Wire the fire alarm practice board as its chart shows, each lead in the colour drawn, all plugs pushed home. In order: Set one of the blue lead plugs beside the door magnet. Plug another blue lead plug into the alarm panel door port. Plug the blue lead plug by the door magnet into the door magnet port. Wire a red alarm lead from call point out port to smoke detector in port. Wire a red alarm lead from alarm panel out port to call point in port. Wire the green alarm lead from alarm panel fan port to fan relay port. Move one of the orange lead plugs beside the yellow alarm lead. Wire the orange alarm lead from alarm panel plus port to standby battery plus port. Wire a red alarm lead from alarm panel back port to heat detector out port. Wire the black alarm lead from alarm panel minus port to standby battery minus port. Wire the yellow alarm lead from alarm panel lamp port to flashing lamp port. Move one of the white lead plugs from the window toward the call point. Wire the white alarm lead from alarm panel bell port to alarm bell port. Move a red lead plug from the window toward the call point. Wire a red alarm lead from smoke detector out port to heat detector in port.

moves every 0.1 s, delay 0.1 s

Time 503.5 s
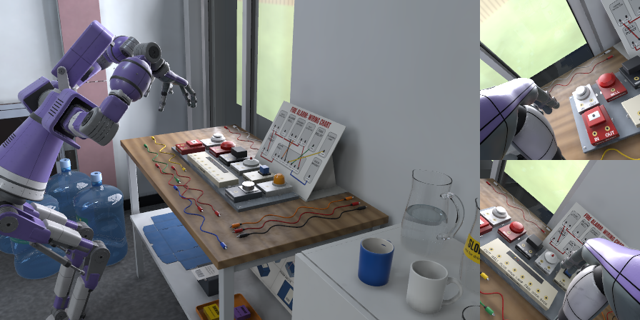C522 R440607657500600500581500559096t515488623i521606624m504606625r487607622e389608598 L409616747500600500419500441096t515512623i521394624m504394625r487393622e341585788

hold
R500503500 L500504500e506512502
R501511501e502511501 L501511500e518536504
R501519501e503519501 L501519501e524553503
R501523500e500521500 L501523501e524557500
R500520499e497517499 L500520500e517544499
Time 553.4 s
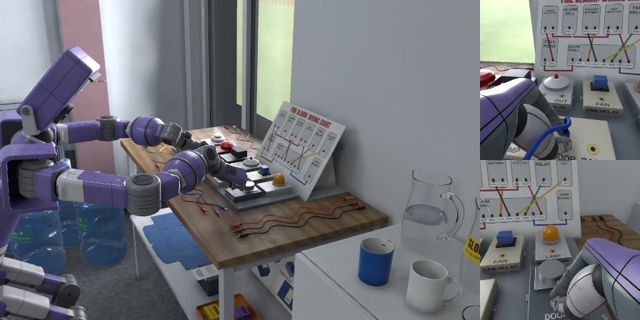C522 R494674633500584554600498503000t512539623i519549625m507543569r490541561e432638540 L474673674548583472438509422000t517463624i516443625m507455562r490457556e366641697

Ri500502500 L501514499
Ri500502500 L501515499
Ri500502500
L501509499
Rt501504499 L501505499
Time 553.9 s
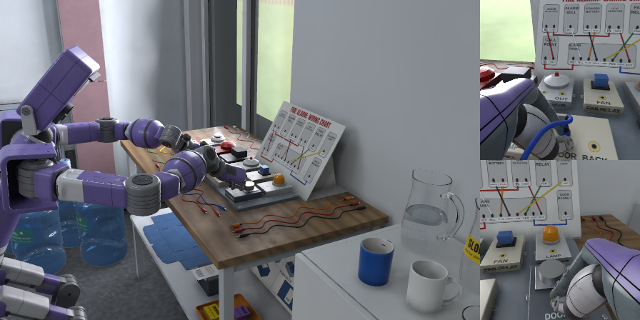C522 R493674633500584554600498503000t512539623i519548625m507543569r490541561e432638540 L474675674549582472438510422000t519463624i516444625m507454562r490457556e365643697

L501502499
L501502499
hold
L500502499
hold
Ri501503500 Li504521491
R500499500t501499499i500506501m500500501r500500501 L500501500t499485494i503514494m500500502r500501503
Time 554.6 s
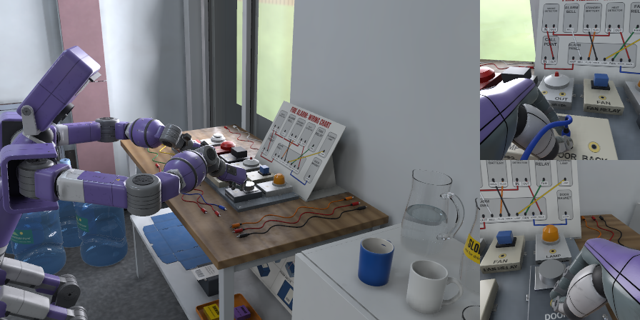C522 R494674633500584554600498503000t512539623i519548625m507543569r490541561e432638540 L474675674548583472438509422000t519463624i516444625m507454562r490457556e366642697

R500497499t501492500i499513502m500500504r500499503 L500499500t497497499i500503499m500502506r500503506
R500492496t501488500i499519502m500500505r500499505 L497492502t496505500i499495500m499501507r500501507
R500485493t501491501i498516501 L493484504t496505500i498495500r500501506
R500475490i498507499 L490473506t498505501i499495501m500500502r500501505e492485509
R500466488t501500501i498501499 L490467506t500502501i500498501m500500502r500501503e493481508
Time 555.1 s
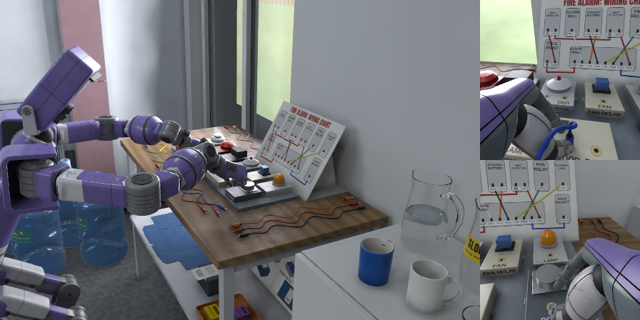C522 R494669631500584554600498503011t513528623i518565627m507543574r490540566e432637538 L472670675548583472438509422005t515468624i515439625m506456570r490459564e364641698

R500458489i499498499 L492458505m500500502e494478506
R500453492t501502500i499498499 L493453504m500500502e497476503
R500450493 L493447504m500500502e498474501
R500452493 L494449504m500500502e497475500
R499462494 L495460503
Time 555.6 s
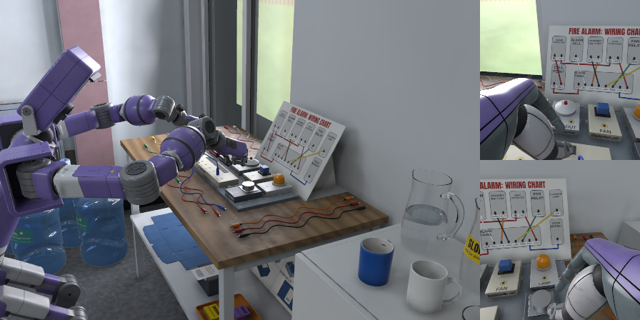C522 R494645626500584554600498503009t514530624i516563626m507543574r490540566e432627536 L468646678548583472438509422007t515469625i516438626m506456572r490460566e362629701

R500475496t500501500i499500500 L497474502m500500501
R500488498 L499487501
hold
hold
L500500501
R500502500498499499500 L498500503
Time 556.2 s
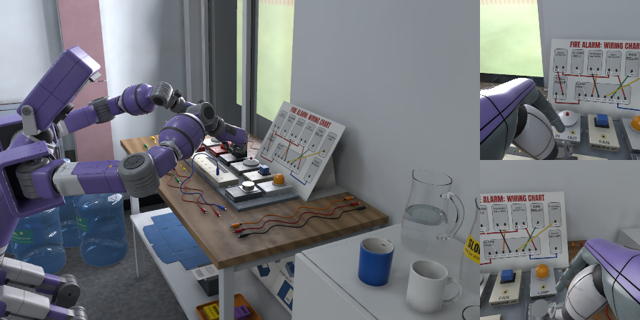C522 R493636624500584553600498503008t514531624i515564626m507543574r490540566e431622536 L467636678548583472438509422007t515469625i516438626m506456574r490460566e361623700

R499504500495498498500 L496501507
R496506500491497496500 L494501513
R494508500488495495500 L491500518
R493511500485494494500 L489500521
R493512500483494493500 L488500524
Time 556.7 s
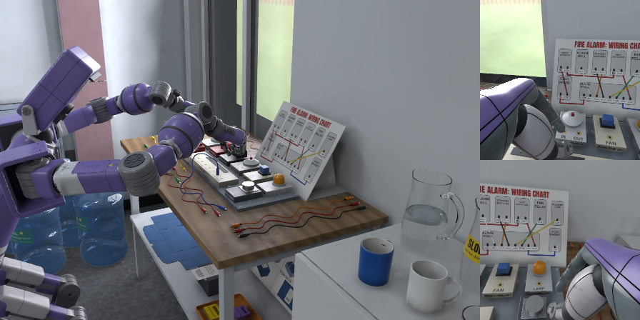C522 R492639623502590543599493508008t514531624i515564626m507543574r490540566e431622538 L464636683548583472438509422007t515469625i516438626m506456574r490460566e358624703

R493512501482493492500e499494506 L488500525e483501511
R492513501482493492500t501501500e499491506 L488500524e483498510
R492513500483493493500e500494506 L488500524
R492512499483494493500 L488500524
R493514500483494493500 L488500525
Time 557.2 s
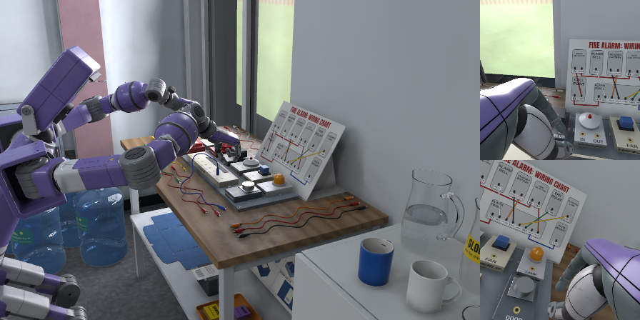C522 R489646622512598514596485524007t515531624i515564626m507543574r490540566e432619541 L458636696548583472438509422007t515469625i516438626m506456574r490460566e350624708

R492514500483493493500 L488500524
R492514500482493493500 L488501523
R492513500482493492500 L489500522
R493514501483493492500 L490499521
R494514501483494493500 L492500517
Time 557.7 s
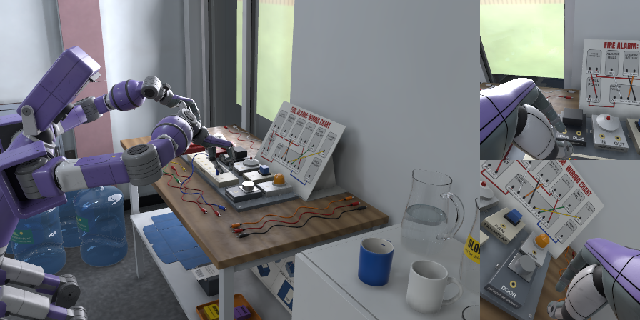C522 R485653621526595484590482541007t515531624i515564626m507543574r490540566e432618545 L451636709548583472438509422007t515469625i516438626m506456574r490460566e342626712

R495514500483494493500e500495513 L493500515
R495513500483493493500 L493500513
R495513501483493493500 L493500512
R495515501482494493500 L493500513
R495515500483494493500 L494501513
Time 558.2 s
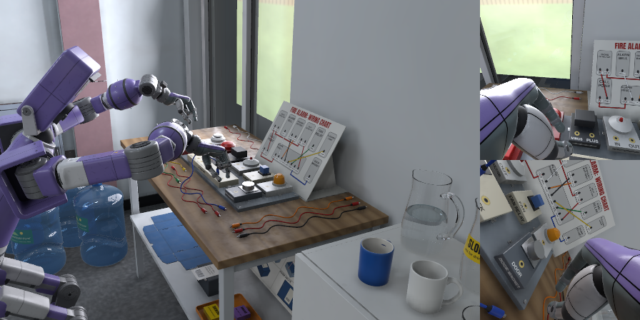C522 R483660620542582460581486557007t515531624i515564626m507543574r490540566e432617551 L447636717548583472438509422007t515469625i516438626m506456574r490460566e338627714

R495516500483493492500 L494501513e494499502
R495518500483493492500 L494500512e492496502
R496522500484494493500 L495499510e495498501
R497526500487495495500 L496500507
R498528500489496496500 L498501505
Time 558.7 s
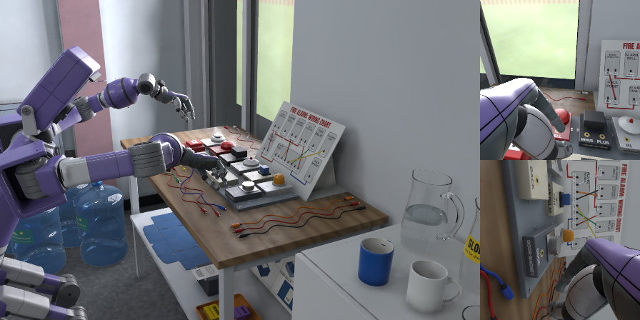C522 R481668620557560444572495569007t515531624i515564626m507543574r490540566e433619557 L444636723548583472438509422007t515469625i516438626m506456574r490460566e335627715

R499526500493498497500
R500517501497499498500
R500509500499499499500
hold
hold
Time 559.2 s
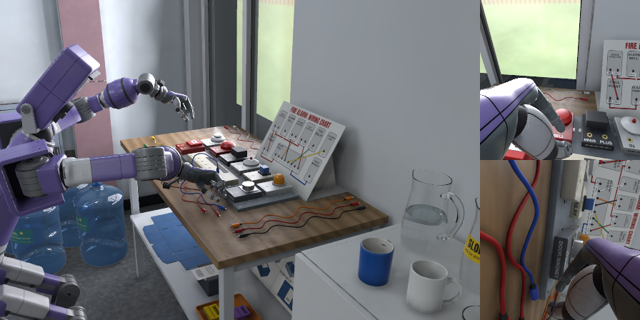C522 R481678620562550440569500572007t515531624i515564626m507543574r490540566e433624561 L444637725548583472438509422007t515469625i516438626m506456574r490460566e335627715

hold
R500503500
R499507500500500501500
R499513501
R499516501
R500515501499499500500
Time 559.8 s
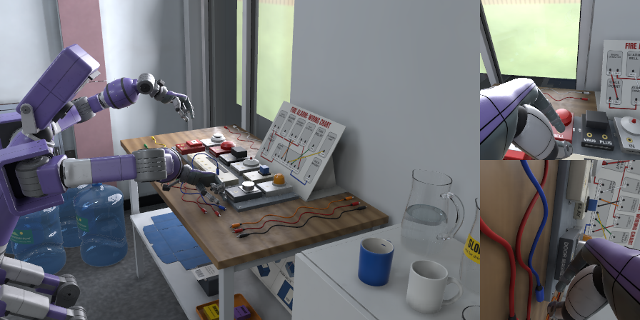C522 R480681620562550440569500572007t515531624i515564626m507543574r490540566e433626562 L444636724548583472438509422007t515469625i516438626m506456574r490460566e335627715

R500511500
R500507500
R500504500
hold
hold
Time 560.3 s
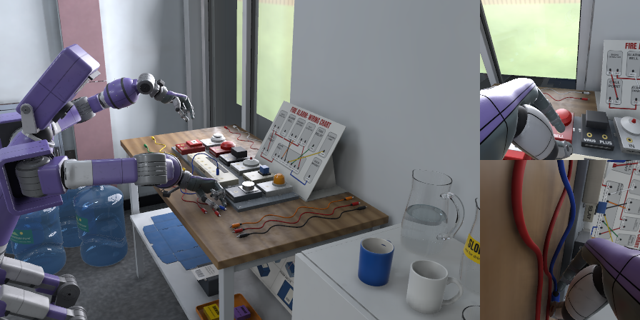C522 R480687620563550440569501573007t515531624i515564626m507543574r490540566e433629563 L444636724548583472438509422007t515469625i516438626m506456574r490460566e335627715

Rt500502499i500497499
Rt501504499i501495499m500500498r500500497
Rm500500497
Rm500500497r500500497
Rt500502500i501495499m500500497r500500497
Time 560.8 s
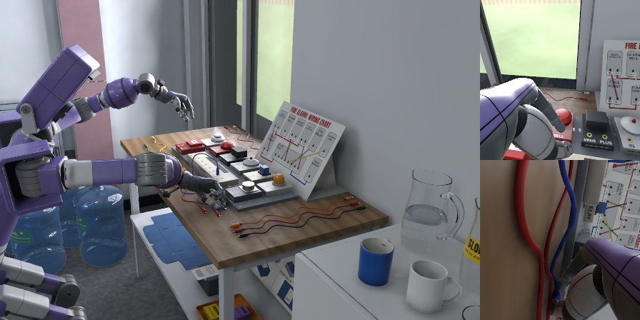C522 R480687620563550440568500573002t515535623i516561625m507543571r490540563e433629563 L444637724548583472438509422007t515469625i516438626m506456574r490460566e335627715

Rt500504499i501494498m500500497r500500497
Rt500505499i501494498m500500497r500500497
R500499500t500508498i501492497m500500497r500501497
R500492500t501513495i502487495m500500497
R500483500t501511496i502489496m500500497r500501498
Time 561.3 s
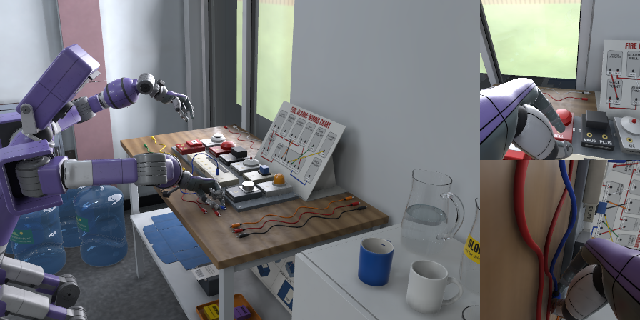C522 R480687620563550440568501573000t515536623i516558624m507544567r490541559e433629563 L444637724548583472438509422007t515469625i516438626m506456574r490460566e335627715

R500472500502501501500t501506498i501493498m500500497r500501498e499481496
R501468500505502503500t501504499i501495499m500501498
R503472501511504505500r500501499
R504480501515506506500
R504483501517507507500t500505499 L500500500
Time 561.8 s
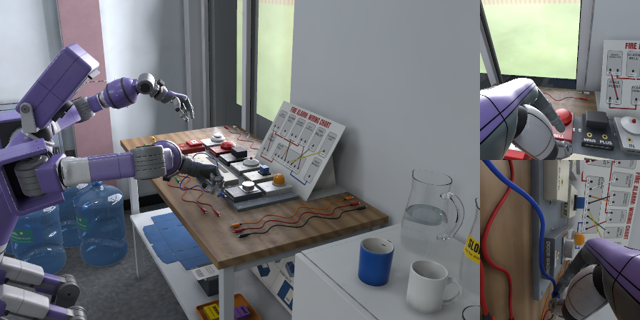C522 R481673620558560444572496570001t516536623i516559625m507544563r490543556e433622559 L444637724548583472438509422007t515469625i516438626m506456574r490460566e335627715

R504486501517507508500
R504486501517507508500
R504486500517506507500
R504485500517506507500e499495486
R504486500517506507500
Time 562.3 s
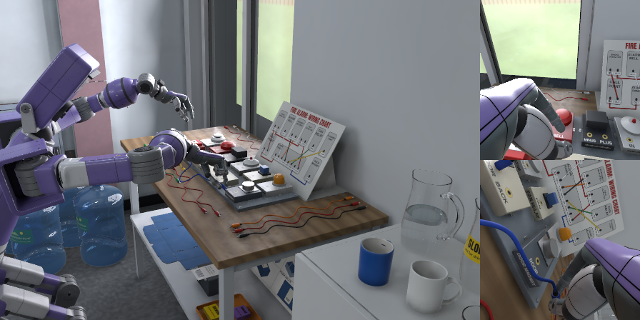C522 R482666621542582461581487557001t515536624i516558625m507544563r490543556e433622552 L444637724548583472438509422007t515469625i516438626m506456574r490460566e334627715

R504485501517507507500
R504486500517507507500
R504487500517507507500
R504488499517507507500
R505489500517506508500t501506498
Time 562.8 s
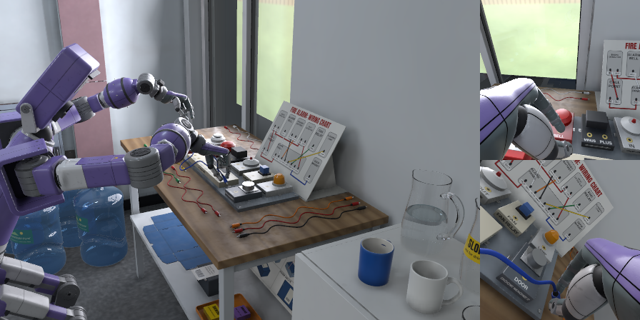C522 R483660622528594482589482543001t515536624i516558625m507545563r490543556e433621546 L444636724548583472438509422007t515469625i516438626m506456574r490460566e335627715

R506490501518506508500
R508493503517507507500e499502492
R509496504517507507500
R510498505517506507500
R510499505517506507500
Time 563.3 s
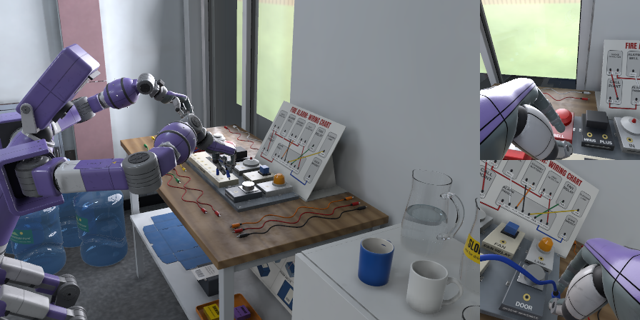C522 R487655625512598514596485525001t515536623i516559625m507545563r490543556e432623542 L444637724548583472438509422007t515469625i516438626m506456574r490460566e335627715

R510499505517507507500
R509499505518507507500
R509499505517506507500
R510502504517506507500
R508509504514505506500
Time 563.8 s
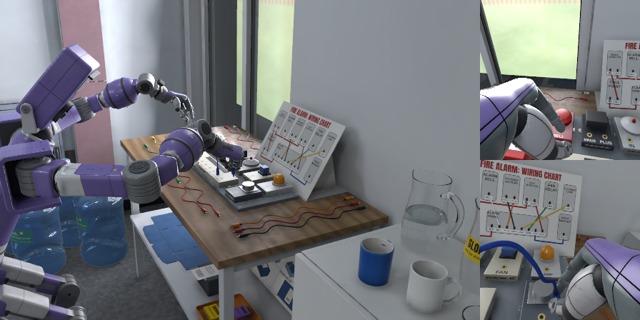C522 R491655629503591541599492510001t515536623i516559625m507545563r490543556e432628539 L444636724548583472438509422007t515469625i516438626m506456574r490460566e335627715

R505516503510504504500e499510495
R502519502505502502500
R501517500
R500510500
hold
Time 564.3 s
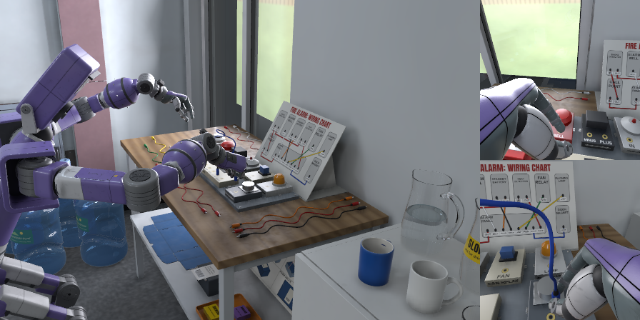C522 R494662630500584554600497504001t515536623i516559625m507545563r490543556e432634538 L444636724548583472438509422007t515469625i516438626m506456574r490460566e335627715

hold
hold
hold
R501506503500501502500
R501512506499500503500
R501515507499500502500
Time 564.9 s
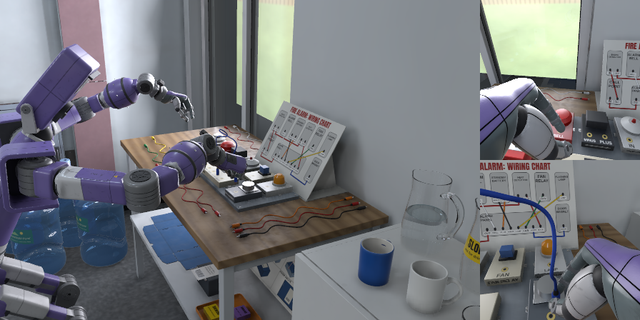C522 R494663631500584554600497504001t515536623i516559625m507545563r490543556e432634538 L444636724548583472438509422007t515469625i516438626m506456574r490460566e335627715

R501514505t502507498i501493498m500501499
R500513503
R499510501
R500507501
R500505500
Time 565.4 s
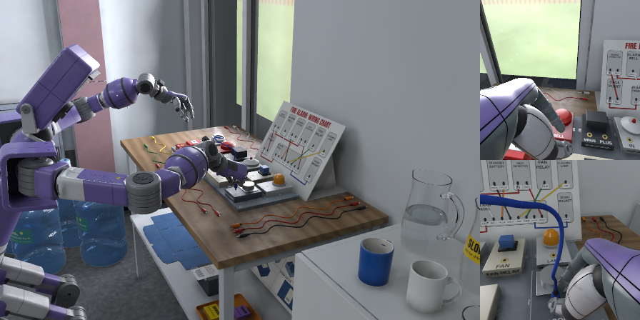C522 R494671633498585553600500503001t516536623i516558625m507545562r490543556e432637541 L444636724548583472438509422007t515469625i516438626m506456574r490460566e335627715

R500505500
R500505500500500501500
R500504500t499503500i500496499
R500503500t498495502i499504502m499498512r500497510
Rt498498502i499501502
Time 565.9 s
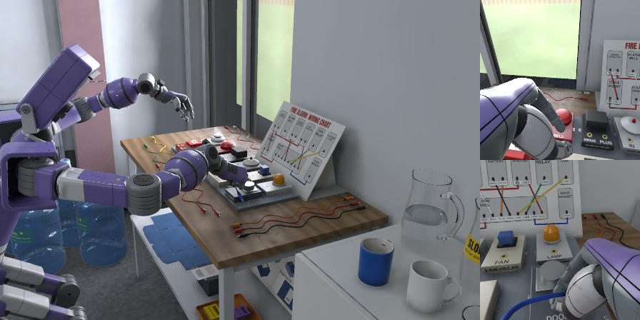C522 R494673633497584554600501503000t517541622i517553624m507545562r490543556e432639541 L444636724548583472438509422007t515469625i516438626m506456574r490460566e335627715

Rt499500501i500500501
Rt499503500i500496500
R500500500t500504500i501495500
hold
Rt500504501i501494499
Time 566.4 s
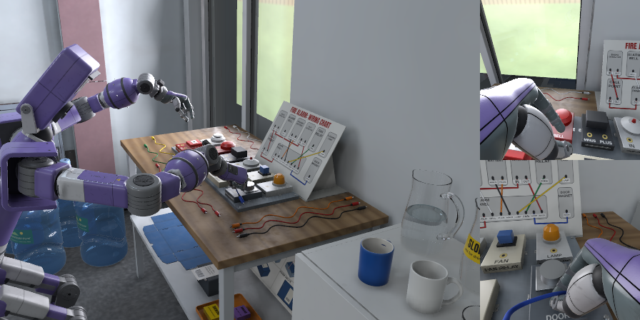C522 R494674633497584553600501503000t515540624i516553626m506543574r490540566e432639541 L444636724548583472438509422007t515469625i516438626m506456574r490460566e335627715

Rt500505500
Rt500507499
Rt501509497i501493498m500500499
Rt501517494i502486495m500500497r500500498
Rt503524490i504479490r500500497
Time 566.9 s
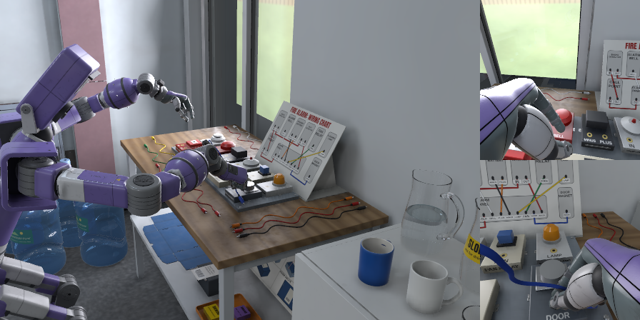C522 R494674633497584553600501503000t515540626i517551625m506544574r490540566e432639541 L444636724548583472438509422007t515469625i516438626m506456574r490460566e335627715

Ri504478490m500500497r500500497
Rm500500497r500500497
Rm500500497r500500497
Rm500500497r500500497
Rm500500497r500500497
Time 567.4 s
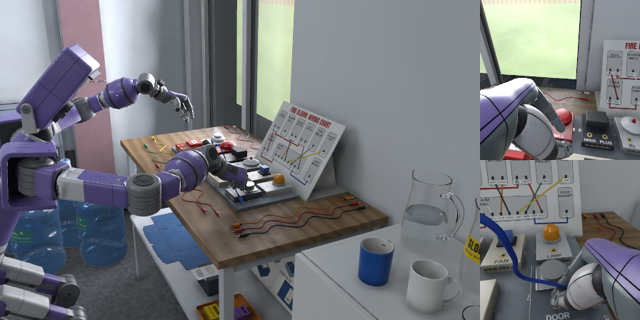C522 R494674633497584553600501503000t514542625i517551625m506544569r490540561e432639541 L444636724548583472438509422007t515469625i516438626m506456574r490460566e335627715

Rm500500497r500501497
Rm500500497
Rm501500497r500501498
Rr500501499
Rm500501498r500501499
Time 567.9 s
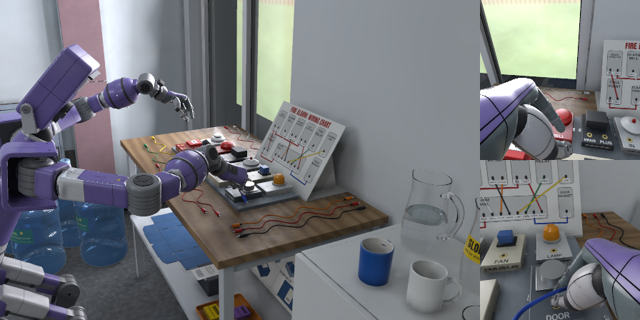C522 R494674633497584553600501503000t514542625i517551625m506544565r490541557e432639541 L444636724548583472438509422007t515469625i516438626m506456574r490460566e335627715

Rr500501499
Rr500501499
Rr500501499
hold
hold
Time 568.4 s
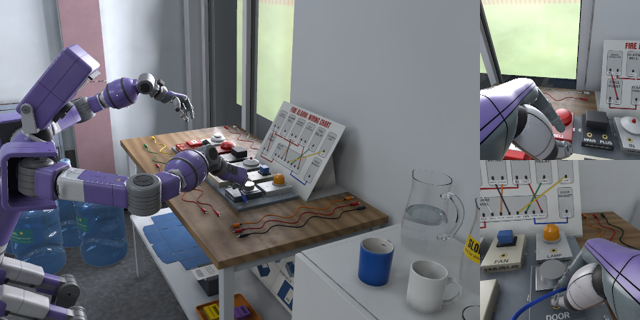C522 R494674633497584553600501503000t514542625i517551625m506545563r490543556e432639541 L444636724548583472438509422007t515469625i516438626m506456574r490460566e335627715

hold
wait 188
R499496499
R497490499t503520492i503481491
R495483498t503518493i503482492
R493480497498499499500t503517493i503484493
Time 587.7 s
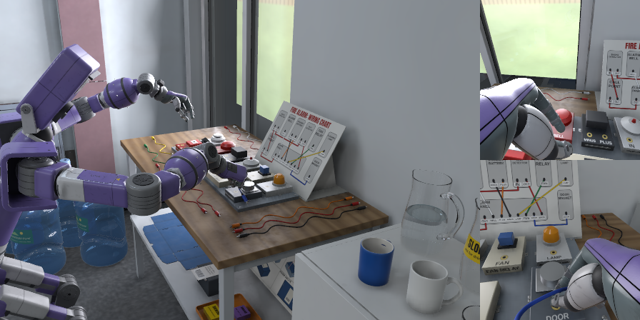C522 R493672633498584553600501503000t514542625i517551625m506545563r490543555e432638540 L444637724548583472438509422007t515469625i516438626m506456574r490460566e335627715

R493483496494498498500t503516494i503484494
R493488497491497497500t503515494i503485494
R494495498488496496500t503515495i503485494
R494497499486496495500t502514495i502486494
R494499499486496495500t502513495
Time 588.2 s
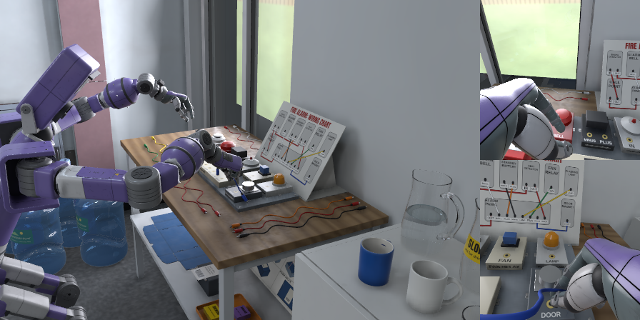C522 R490665631500590543600497507000t514542625i519551626m506545563r490543555e433633541 L444636724548583472438509422007t515469625i516438626m506456574r490460566e335627715

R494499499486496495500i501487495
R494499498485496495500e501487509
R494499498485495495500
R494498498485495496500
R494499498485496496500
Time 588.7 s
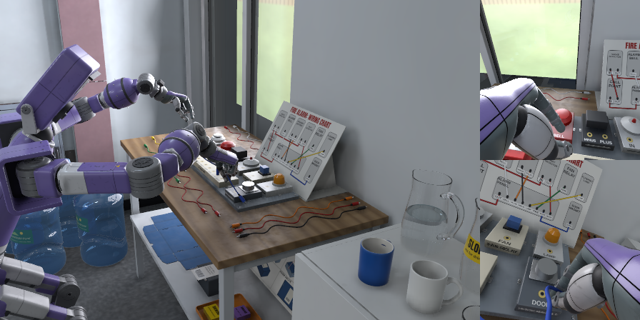C522 R487664629506598517598491517000t514542625i519550625m506545563r490543555e433628545 L444637724548583472438509422007t515469625i516438626m506456574r490460566e335627715

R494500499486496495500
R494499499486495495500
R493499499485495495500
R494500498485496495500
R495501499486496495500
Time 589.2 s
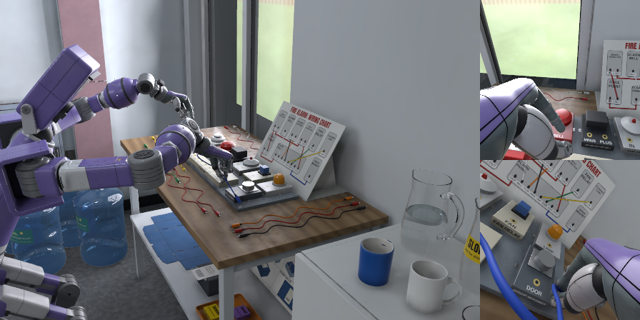C522 R484664627515599492595488528000t514542625i519550625m506545563r490543555e433624551 L444636724548583472438509422007t515469625i516438626m506456574r490460566e335627715

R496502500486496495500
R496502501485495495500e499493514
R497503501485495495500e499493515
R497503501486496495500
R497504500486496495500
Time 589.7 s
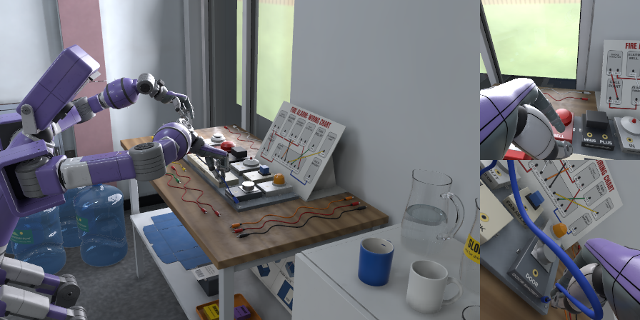C522 R482665626527590465591489540000t514542625i519550625m506545563r490543555e433621557 L444637724548583472438509422007t515469625i516438626m506456574r490460566e335627715

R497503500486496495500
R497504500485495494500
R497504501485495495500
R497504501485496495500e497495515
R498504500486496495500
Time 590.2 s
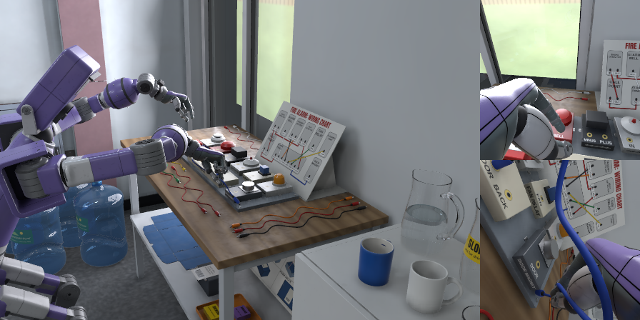C522 R481666626539575446586492550000t514542625i519550625m506545563r490543555e432620564 L444636724548583472438509422007t515469625i516438626m506456574r490460566e335627715

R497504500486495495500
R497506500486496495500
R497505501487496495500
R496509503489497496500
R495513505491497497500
